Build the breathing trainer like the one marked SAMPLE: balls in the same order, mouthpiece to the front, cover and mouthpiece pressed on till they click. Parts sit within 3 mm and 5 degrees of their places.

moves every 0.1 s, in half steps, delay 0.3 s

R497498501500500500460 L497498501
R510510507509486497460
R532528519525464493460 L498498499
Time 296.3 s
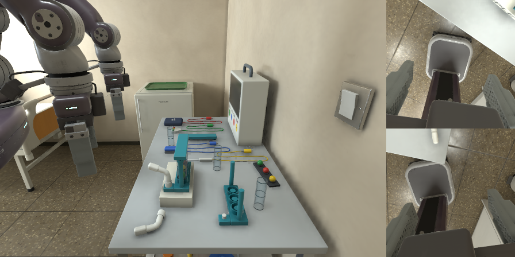C524 R446557339500600500535500406094e399450330 L439560412501600500535500406094e385458414

R548544526537448489483
R558554529541440484500
R558562529543438476500
R556570528545440470500
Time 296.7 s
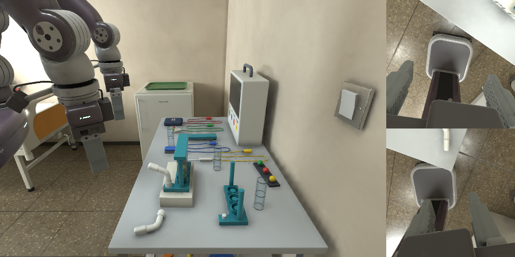C524 R451561343502599513551510415037e403451330 L439560413501600500535500406094e385458414

R554582528543444465500
R548594528540448460500
R539602523535456463500
R526610517527466467500
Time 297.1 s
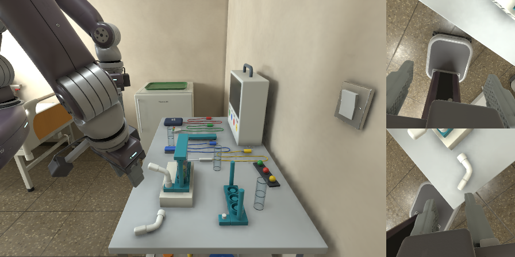C524 R464576349504589545585520452037e421464325 L439560412501600500535500406094e385458414

R512602510521478475500
R503586505514488483500
R497556503506496489500
R496524501
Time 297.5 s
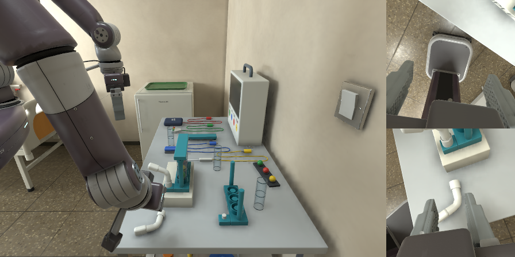C524 R472599353507574567599505484037e438490318 L439560412501600500535500406094e385458414

hold
R497498501500500500500
hold
hold
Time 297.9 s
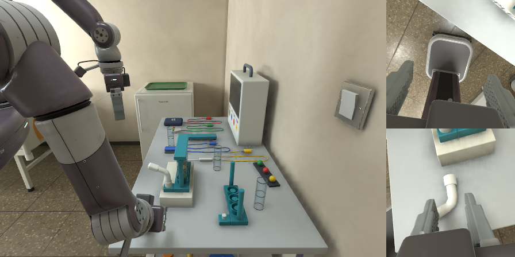C524 R472609353509571570599500488037e442504316 L439560412501600500535500406094e385458414

R500504515
R503514537
R505528550
R504538547
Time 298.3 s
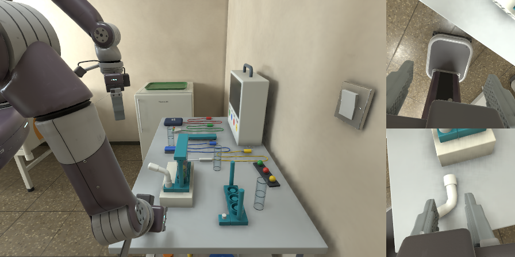C524 R473609354509571570599500488037e442504316 L439560412501600500535500406094e385458414

R503536530
R500526513
R497514501
hold
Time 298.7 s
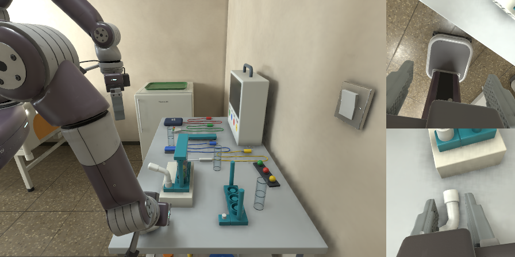C524 R474616363508571570599500488037e444510322 L439560412501600500535500406094e385458414

hold
R497498501500500500463
hold
hold
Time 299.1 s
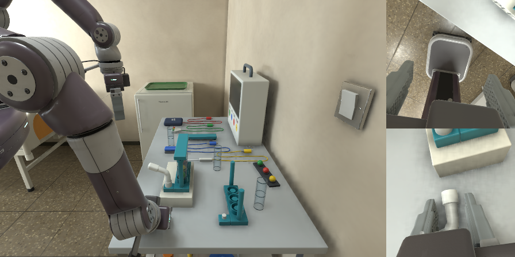C524 R474619364509570570599500488037e444514323 L439560412501600500535500406094e385458414

hold
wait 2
R497500501
hold
hold
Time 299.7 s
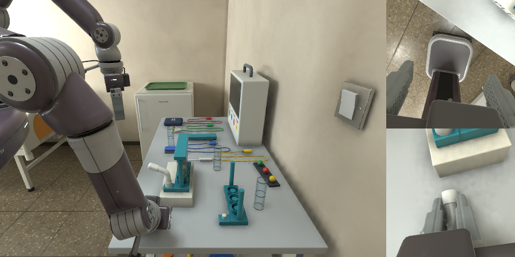C524 R474619364508570570599500488015e444514323 L439560412501600500535500406094e385458414

R497470501497500501500
R497438501496500501500
R499408502495500503500
R498392499494500504500
R496384499492500506500
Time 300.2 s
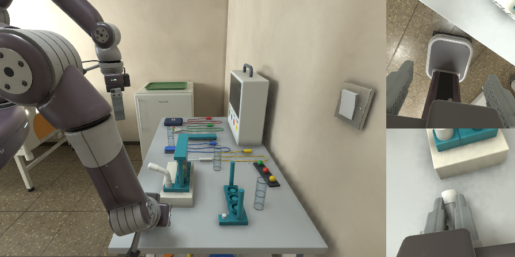C524 R474614364508571570599500488014e444511323 L439560412500600500535500406094e385458414

R492384498487500508500e464392514 Le502502501
R487390496477504514500
R481398494469506519500
R475420494463506524500
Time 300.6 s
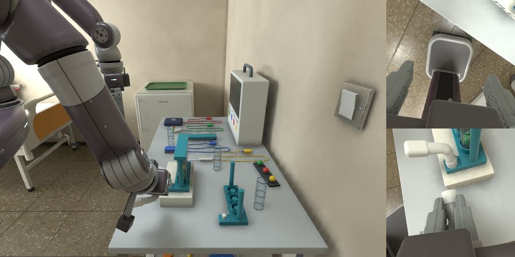C524 R474592363507576565599502486014e437491325 L439560412500600500535500406094e385458414

R473440491459508525500
R474454490457508522500
R476466490460508519500
R483480493473506512500
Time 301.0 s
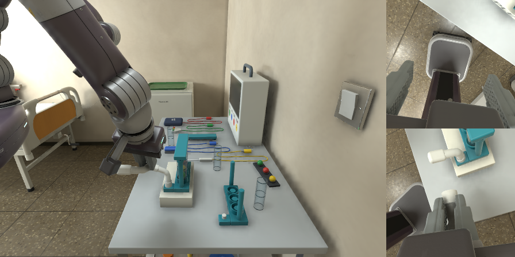C524 R469573362498589545597512480014e428470330 L439560412501600500535500406094e385458414

hold
hold
hold
hold
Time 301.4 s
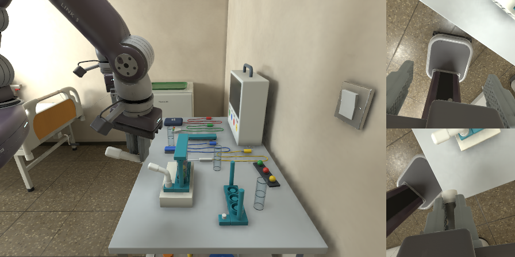C524 R465567360489597523594517471014e423464336 L439560413501600500535500406094e385458414

hold
R496496501
hold
R496498501
hold
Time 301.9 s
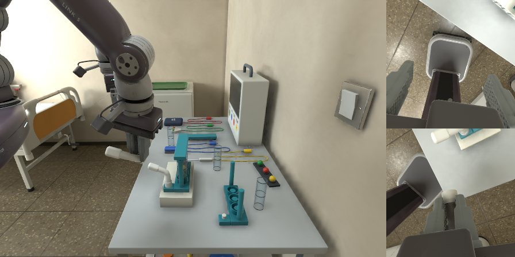C524 R465567360489597523594517471014e423464336 L439560412501600500535500406094e385458414

hold
hold
B504503507
B511509518
B519515531
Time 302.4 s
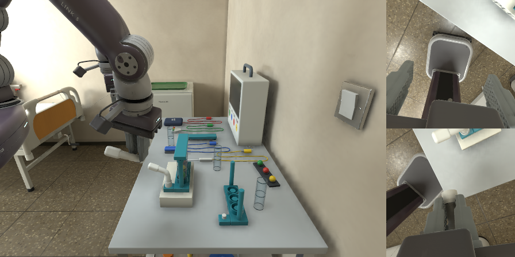C524 R465567360489597523594517471014e423463336 L439560412501600500535500406094e385458414

B526521543
B531526554
B536531562
B540534569
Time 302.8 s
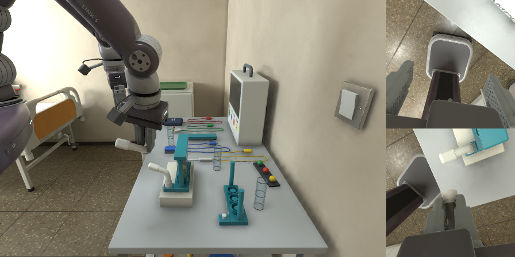C524 R468567373488597523596517478014e427463345 L439560424501600500541500409094e385458421

B542536573
B543538575
B543538575
L494498500 B541536573
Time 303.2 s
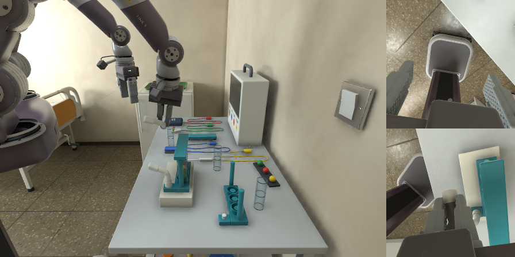C524 R475567417483597519598518497014e439463378 L436560461501600500558500419094e384458445

B538533568
B535529560
B530525550
B523519540
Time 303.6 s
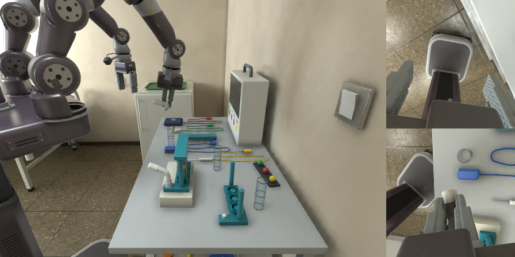C524 R472567461480597515597518516014e444463420 L425560497501600500573500432094e375458473

B516513528
B509507515
hold
R502498494502500501500
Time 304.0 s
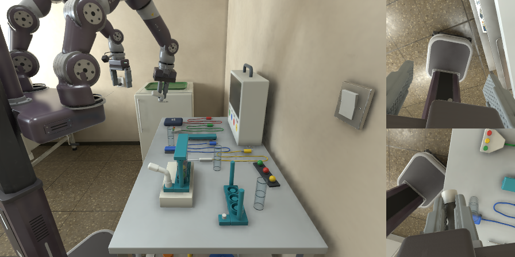C524 R462567497478597512593517532014e442463450 L410560524501600500583499445094e366458491

hold
hold
hold
hold
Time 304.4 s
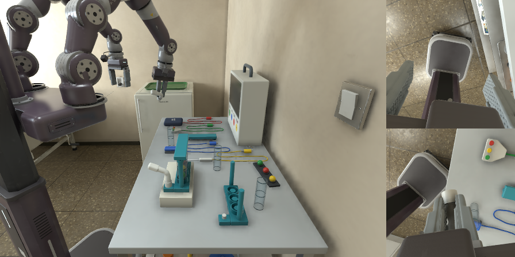C524 R461567499478597512593517534014e441463455 L409560526501600500584500446094e364458494

hold
hold
hold
hold
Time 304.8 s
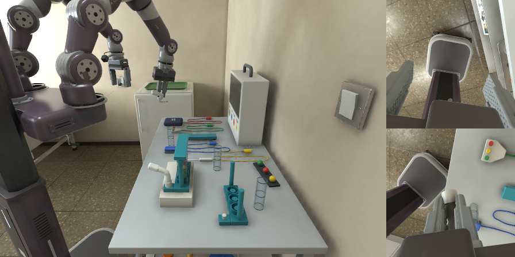C524 R461567500477597512593517534014e442463455 L409560526501600500584500446094e364458494

R509486471490502497500
R520474437483504495500
R531482403478504495500
R539496378477506495500
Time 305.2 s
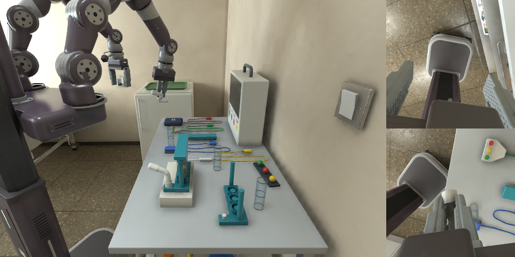C524 R461567499478597511593518533014e442463455 L409560526501600500584500446094e364458494

R544502369475506494500
R545504367475504492500
R545504367475504492500
R545504367475504492500
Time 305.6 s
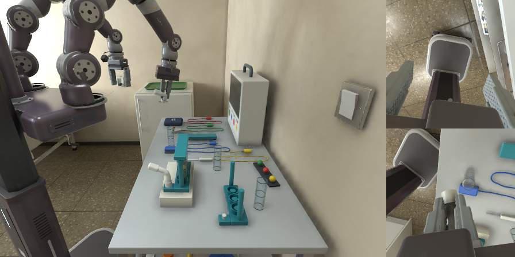C524 R469564477482598498595518527014e442460448 L409560526501600500584500446094e364458494

R545502367475506492500
R545502367474506490500
R545502367474504490500
R545502367476504490500
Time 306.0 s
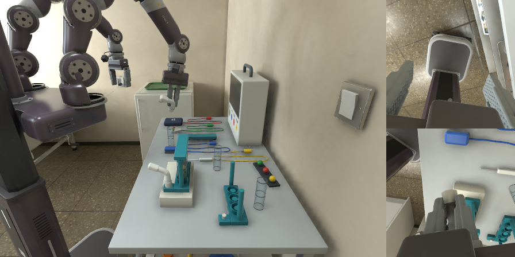C524 R480565449486597482596517520014e446459439 L409560526501600500584500446094e364458495

R544502369476504490500
R544504369476504490500
R544508369474504490500
R544514369475504488500
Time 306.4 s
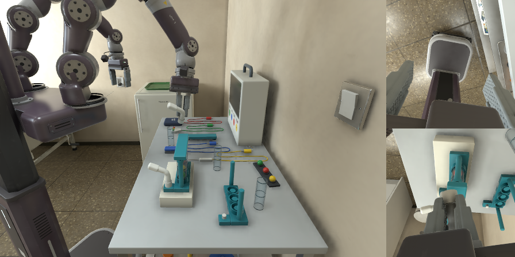C524 R490566421491594467598514513014e451460431 L409560526501600500584500446094e364458495

R542528375475504488500
R538546380475504488500
R534570395475504488500
R527590414475502486500
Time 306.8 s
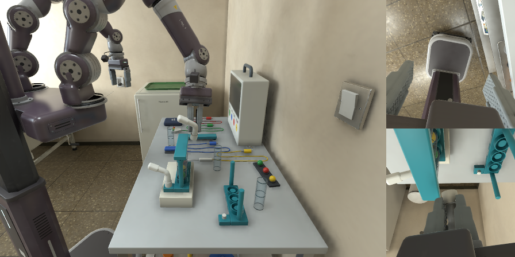C524 R501569393496587451599509507014e458465422 L409560526501600500584500446094e364458495

R519606441477502486500
R509616465482502490500
R501606484486500491500
R498586493490500493500
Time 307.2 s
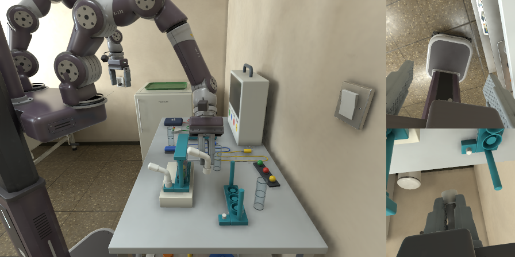C524 R508586372501577436600501503014e470480413 L409560526501600500584500446094e364458495

R496550499
hold
hold
hold
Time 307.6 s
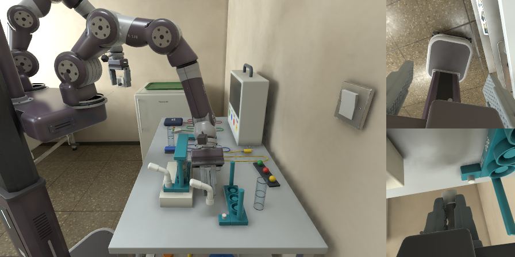C524 R510607368503571429600497502014e479503412 L409560526501600500584500446094e364458495

R514500488501502498500
R533500477499504497500
R539500470499506497500
R537500470
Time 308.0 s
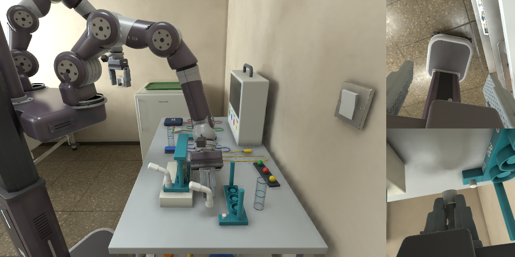C524 R510608368504571429600496502014e479505412 L409560526501600500584500446094e364458495

R526502479501502498500
R512504489
R503508497
R498510499501500498500
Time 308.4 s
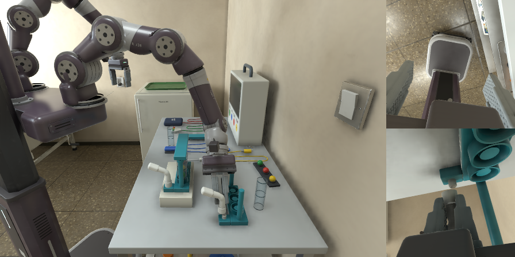C524 R518609362502571429600495498014e482509409 L409560526501600500584500446094e364458495

R497512501
R498512499
R498508499
hold
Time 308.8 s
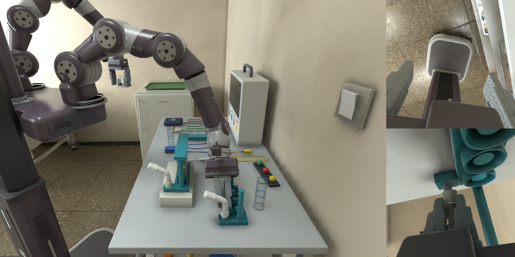C524 R520611361502571429600494498014e482511408 L409560526501600500584500446094e364458495

hold
R498508499
R497514497504500499500
R497520497506500500500
R497522495508500501500
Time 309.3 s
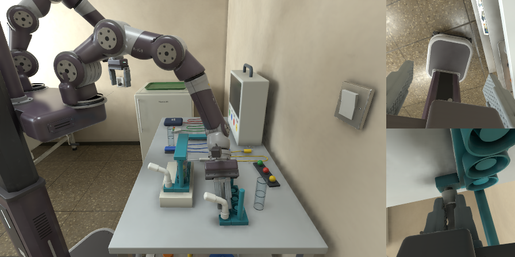C524 R520612361502570429600494498014e483513408 L409560526501600500584500446094e364458495

R497520495
hold
hold
R497502497500500500500
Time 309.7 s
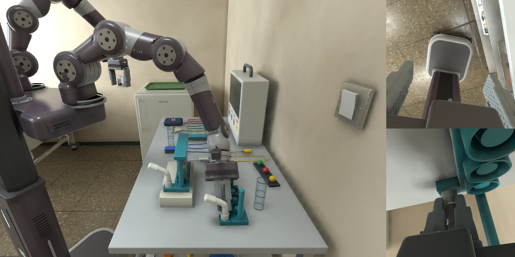C524 R520614361502572430600494497014e483514407 L408560526501600500584499446094e365458495

R499490497498500499500
R499488497498500499500
hold
hold
hold
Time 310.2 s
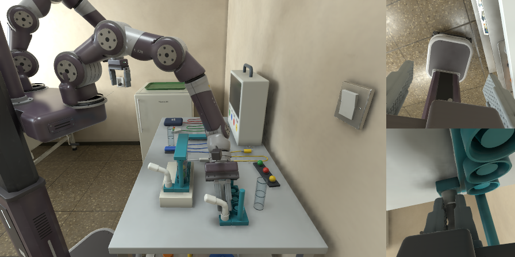C524 R520613361503571430600494497014e483513407 L409560526500600500584500446094e364459495

hold
hold
R498502499
R496504501500500500510
